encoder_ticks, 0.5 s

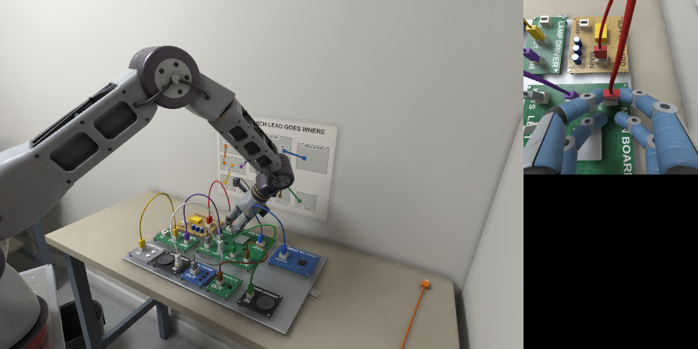R joints 1 48 88 35 65 -47, 874 117 52, -22 53 -82, 91 41 2, 13, tips 18 -13 146, 18 15 146, -18 12 146, -18 -13 146. Torso joints 369. Base. Camera 435 -581 531, 57 74 -35, 80 -60 3
2064,2598,3046,2450,2784,1508,13,18,-13,146,18,15,146,-18,12,146,-18,-13,146,369,0,0,2048

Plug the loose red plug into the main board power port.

2043,2581,3070,2404,2721,1550,0,18,20,125,18,-32,112,-18,13,146,-18,-13,146,369,0,0,2048
